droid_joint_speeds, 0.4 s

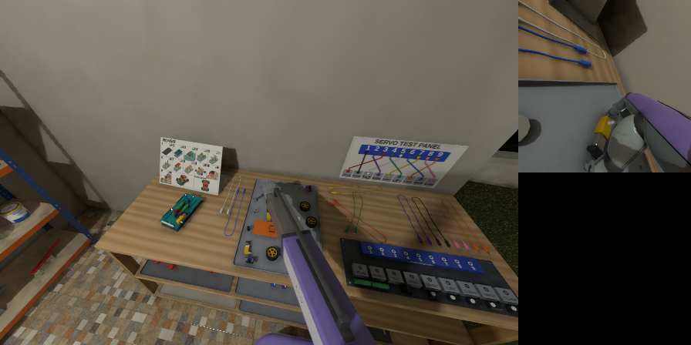R joints -21 76 230 -13 -37 -7, 812 261 819, 14 -25 -96, 87 49 0, 47, tips 15 3 122, 15 92 121, 7 36 87, -9 32 78, -19 32 70. Torso joints 691. Base. Camera 40 186 1680, 75 13 -65, 17 -99 0

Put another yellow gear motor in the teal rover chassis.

[-0.27, -0.14, 0.011, -1.59, -0.15, 0.90, 0.49, 0.000, 0.000, 0.000, 0.000, 0.000, 0.000, 0.000, 0.000, 0.000, 0.000, 0.000, 0.000, 0.000, 0.000, 0.000, 0.000, 0.000, 0.000, 0.000]
